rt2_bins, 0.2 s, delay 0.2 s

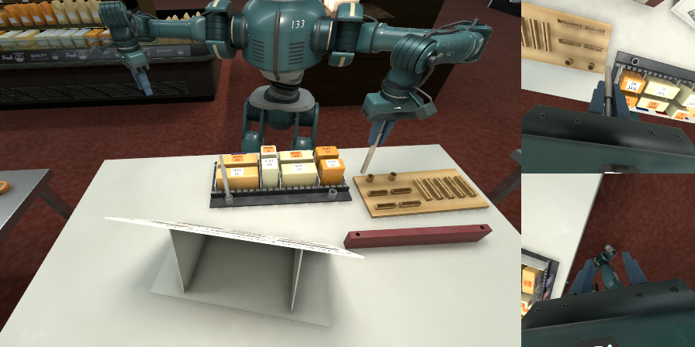R 300 -421 231, 0 1 -100, -59 -81 -1, 49. L 419 312 213, 0 1 -100, 27 -96 -1, 13. Base. Camera 947 125 595, -67 -16 -73, -21 98 -2

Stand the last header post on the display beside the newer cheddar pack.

0 128 128 128 128 128 128 142 139 107 114 128 127 127 255 128 128 128
